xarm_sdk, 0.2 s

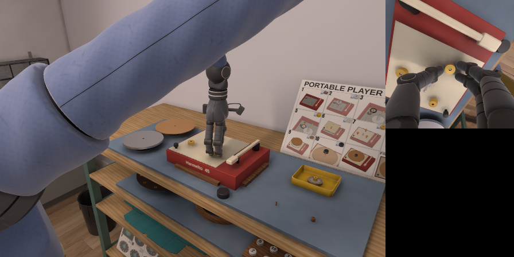R 699 -182 89, -1 0 -100, -94 -35 1, 26, tips 0 -25 177, 15 24 178, -15 23 178. Base. Camera 29 -657 506, 69 61 -39, 65 -76 -3
arm.set_servo_cartesian([698.6, -181.8, 89.3, 179.5, 0.3, -69.3])
arm.set_gripper_position(145)
arm.move_thumb(0.0, -24.9, 176.6)
arm.move_index(15.2, 23.6, 178.2)
arm.move_middle(-15.2, 23.4, 178.3)
base.move(0.0, 0.0, 0.0)

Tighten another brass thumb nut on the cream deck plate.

arm.set_servo_cartesian([697.9, -181.3, 89.4, 180.1, 0.5, -45.4])
arm.set_gripper_position(148)
arm.move_thumb(0.0, -25.4, 177.0)
arm.move_index(15.2, 24.3, 178.4)
arm.move_middle(-15.2, 23.8, 178.3)
